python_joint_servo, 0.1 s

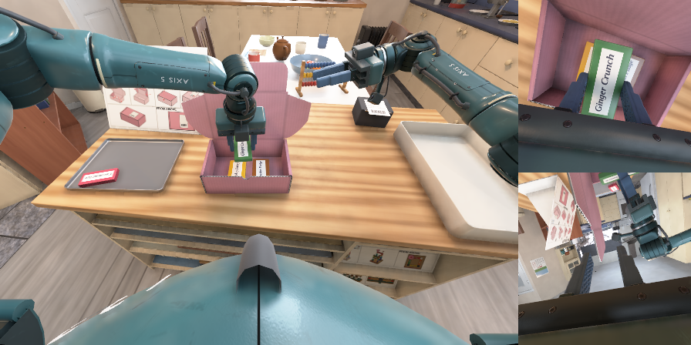R joints 80 37 -66 54 -34 80 104, 595 -149 1076, -2 97 -26, -100 -1 2, 35. L joints 106 17 -111 89 -88 72 77, 522 46 924, 24 4 -97, 10 -99 -1, 47. Torso joints 347. Base. Head 0 48. Camera 108 0 1273, 67 0 -74, 0 -100 0
right.servo_j([1.398, 0.650, -1.154, 0.945, -0.598, 1.401, 1.815])
right.gripper.move(0.035)
left.servo_j([1.848, 0.288, -1.931, 1.553, -1.543, 1.257, 1.349])
left.gripper.move(0.047)
torso.move(0.347)
base.move(0.000, 0.000, 0.000)
head.move(-0.001, 0.839)

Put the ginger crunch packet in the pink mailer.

right.servo_j([1.398, 0.650, -1.154, 0.946, -0.598, 1.400, 1.816])
left.servo_j([1.773, 0.170, -1.930, 1.451, -1.579, 1.214, 1.288])
left.gripper.move(0.031)
